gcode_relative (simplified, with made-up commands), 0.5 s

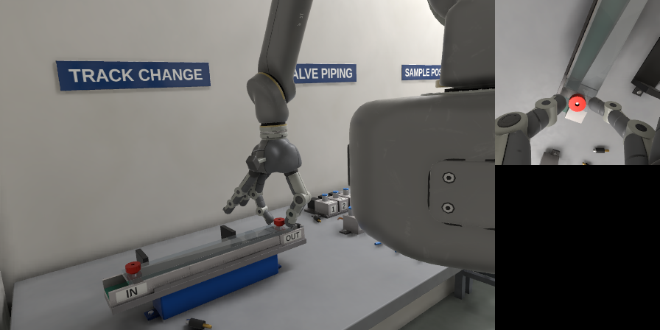R 434 -302 116, 0 0 -100, 99 -10 0, 31, tips 0 -29 176, 30 122 159, 0 26 178, -30 124 158. Base. Camera 111 346 361, 51 -84 -17, -86 -51 -7

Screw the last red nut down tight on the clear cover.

G91 G1 X-0.2 Y0.9 Z0.1 A0.3 B-0.2 C53.4 S15.6
M100 (thumb) 0.0 6.9 -2.3
M100 (index) 0.0 -4.2 3.6
M100 (middle) 0.0 -10.1 -2.3
M100 (ring) 0.0 -6.4 5.4
